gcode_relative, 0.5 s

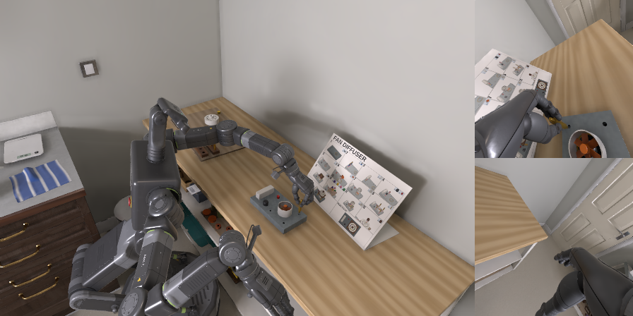R 301 -604 182, 0 0 -100, 70 -72 0, 96, tips 15 -12 123, 21 106 124, 4 106 125, -13 107 122, -28 104 102. L 600 -188 100, 0 0 -100, -67 74 0, 3, tips 15 -37 124, 24 -53 126, 6 -57 125, -10 -43 56, -22 -42 51. Base. Camera 90 -1040 1033, 22 78 -59, 96 -28 -1

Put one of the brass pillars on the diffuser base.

T2 G91 G1 X-2.3 Y-3.0 Z-3.3 A0.0 B0.0 C0.0 S0.0
T2 M100 (thumb) -0.8 -0.1 1.1
